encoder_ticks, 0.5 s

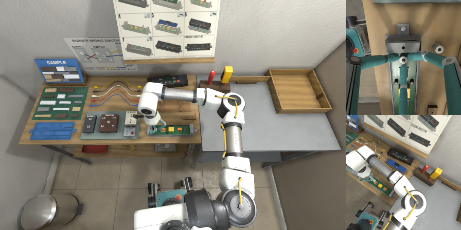R joints 90 21 -86 97 -94 94 -66, 472 36 36, 0 -2 -100, 78 -62 1, 19, tips 0 -16 199, 14 8 199, -13 8 199. Torso joints 300. Camera 106 -13 954, 43 -6 -90, -15 -99 0
3075,2285,1067,3147,979,3118,1299,19,0,-16,199,14,8,199,-13,8,199,300

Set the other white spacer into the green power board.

3106,2270,1093,3073,1004,3143,1429,21,0,-17,199,14,8,199,-15,8,199,300
